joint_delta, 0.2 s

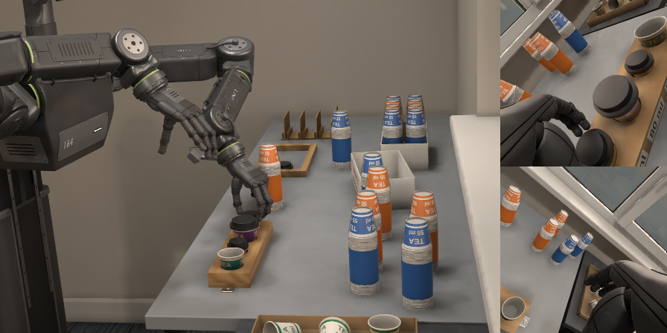R joints 136 58 -121 127 -101 69 -111, 471 -204 275, 0 0 -100, 100 0 0, 81, tips 13 -10 103, 18 89 104, 3 90 105, -11 90 102, -24 88 86. L joints 91 37 -112 120 40 -62 84, 475 61 63, 0 0 -100, -96 29 0, 45, tips 12 -10 105, 20 -67 105, 6 -67 104, -9 -34 52, -18 -33 47. Torso joints 686. Base. Camera 1116 -1492 653, -36 89 -28, 93 36 -7

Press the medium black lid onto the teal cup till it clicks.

L500500500500500500500502t500500500i500498501m500498501r500500503l500500501 B500500500
